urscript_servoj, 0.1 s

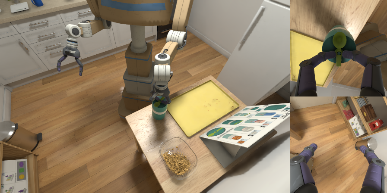R joints -13 -6 3 124 27 -70 38, 380 -340 216, 61 -13 -78, 19 -93 31, 106, tips 0 -62 146, 0 61 147. L joints 30 -2 -14 68 21 -102 59, 441 239 159, -6 4 -100, -39 -92 -1, 13, tips 0 16 130, 0 -14 131. Torso joints 661. Base. Camera 871 262 805, -56 -15 -82, -23 97 -2
servoj([-0.2211, -0.0990, 0.0496, 2.1700, 0.4773, -1.2279, 0.6637]) # right
rq_move(40) # right
set_thumb([0.000, -0.062, 0.146]) # right
set_index([0.000, 0.061, 0.147]) # right
servoj([0.5175, -0.0268, -0.2419, 1.1953, 0.3643, -1.7786, 1.0272]) # left
rq_move(229) # left
set_thumb([0.000, 0.016, 0.130]) # left
set_index([0.000, -0.014, 0.131]) # left
set_torso([0.661])
set_base([0.000, 0.000, 0.0000])

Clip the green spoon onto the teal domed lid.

set_thumb([0.000, -0.061, 0.146]) # right
servoj([0.5168, -0.0280, -0.2375, 1.1864, 0.3630, -1.7687, 1.0249]) # left
rq_move(255) # left
set_thumb([0.000, 0.005, 0.124]) # left
set_index([0.000, 0.003, 0.119]) # left
